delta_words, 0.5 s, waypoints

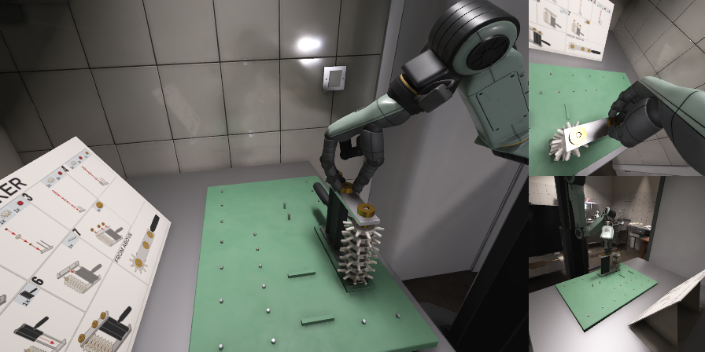R 148 231 410, 2 100 -1, -79 2 62, 15, tips 18 39 148, 32 71 150, 8 74 150, -13 52 67. Base. Camera 422, -2 46 89, 100 4 0

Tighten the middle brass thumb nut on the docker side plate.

R right 0 cw 1 open 7t500495500i500505500m500505500r500500500 B500500500
